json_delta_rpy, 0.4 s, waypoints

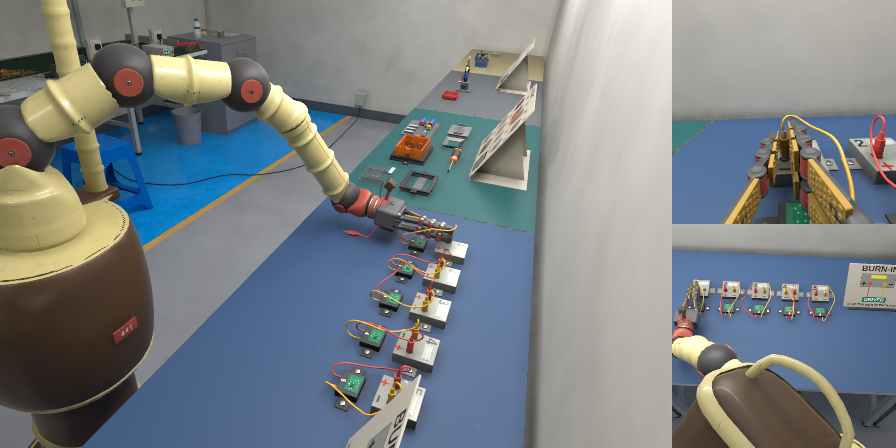R 741 547 54, 99 1 -11, 1 -100 1, 11. Base. Camera 846 -488 639, -31 81 -50, 92 39 5

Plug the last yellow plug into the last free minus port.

{"arm": {"position": {"x": -3.0, "y": -2.2, "z": -16.0}, "rotation": {"roll": -0.1, "pitch": 1.5, "yaw": 0.0}, "grip": 0.00}}
